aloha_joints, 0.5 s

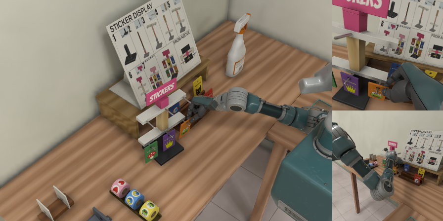R joints 25 38 -33 113 26 -61 57, 575 -94 139, 21 41 -89, 98 -12 17, 0, tips 15 39 125, 17 54 126, 7 43 69, -9 42 61, -21 41 55. Torso joints 814. Base. Camera -74 661 1209, 50 -48 -72, -70 -72 -1
[0.434, 0.658, -0.569, 1.967, 0.454, -1.059, 1.003, 0.00, 0.015, 0.039, 0.125, 0.017, 0.054, 0.126, 0.007, 0.043, 0.069, -0.009, 0.042, 0.061, -0.021, 0.041, 0.055, 0.814, 0.000, 0.000, 0.000]

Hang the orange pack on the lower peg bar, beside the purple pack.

[0.432, 0.650, -0.571, 1.965, 0.437, -1.072, 1.014, 0.00, 0.015, 0.038, 0.125, 0.017, 0.055, 0.126, 0.007, 0.043, 0.069, -0.010, 0.042, 0.061, -0.021, 0.041, 0.055, 0.814, 0.000, 0.000, 0.000]
